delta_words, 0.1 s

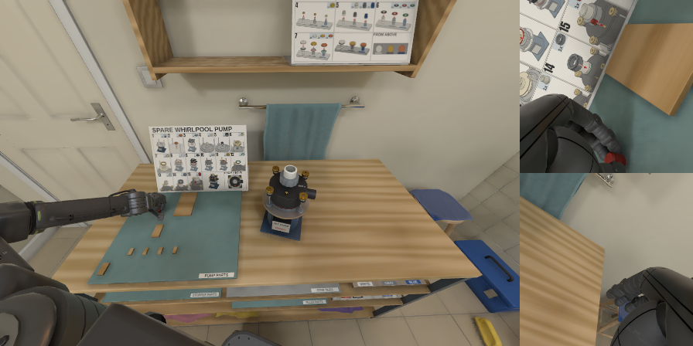R 478 233 147, 0 100 0, 31 0 95, 81, tips 13 -10 103, 18 89 104, 3 90 105, -11 90 102, -24 88 86. L -416 590 429, -34 94 4, -14 0 -99, 8, tips 13 -30 104, 20 -48 105, 6 -51 105, -8 -33 50, -18 -33 45. Base. Head 18 42. Camera 616, 0 67 74, 100 0 0

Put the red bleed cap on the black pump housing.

R right 0 L right 3 up 8 away 1 tipaway 0 close 8t501490497i499505498m500505498r500500498l500500499
